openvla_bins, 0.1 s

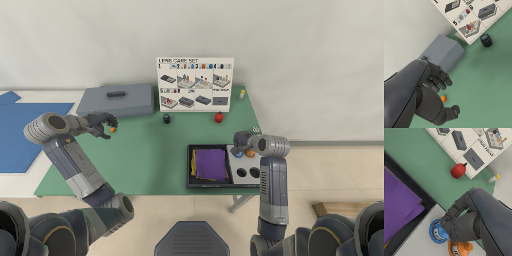R 206 94 679, 1 61 80, -22 -78 59, 0, tips 22 49 119, 17 54 124, 5 57 123, -12 54 122, -28 55 109. L -338 12 622, 2 51 86, -17 85 -50, 40, tips 15 -19 124, 21 -74 125, 4 -74 125, -12 -75 122, -28 -77 109. Base. Head 0 52. Camera 1498, 0 -62 -78

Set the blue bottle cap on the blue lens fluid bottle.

127 125 126 130 128 127 0 127 124 130 128 130 129 128 129 129 128 128 128 128 128 128 128 128 128 128 128 128 105 128 128 128 128 128 128 128 128 128 128 128 128 128 128 128 128 128 128 128 128
